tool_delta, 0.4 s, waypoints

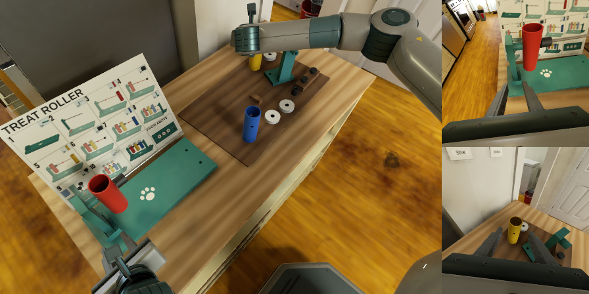R 128 584 822, 21 59 78, 97 0 -26, 72. L -244 635 133, -53 67 51, 69 0 72, 40. Base. Camera 1623, 0 84 54, 100 0 0

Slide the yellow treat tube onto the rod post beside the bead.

R502500541500500500494 L500500500 B500500500
